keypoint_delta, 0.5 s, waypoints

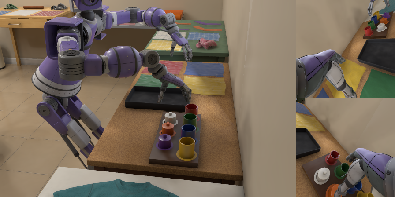R 92 577 1170, 1 100 0, 98 -1 20, 96, tips 15 -12 123, 21 106 124, 4 107 125, -13 107 122. L 164 559 1675, 0 100 0, -70 0 71, 96, tips 15 12 123, 21 -106 124, 4 -107 125, -12 -107 122. Base. Camera 1541, -1 44 90, 100 2 0

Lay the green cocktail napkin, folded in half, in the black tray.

R500500500t500500500i500500500m500500500r500500500 L500500501499500496501499499t500500501i500500501m500500500r500500500 B487574499
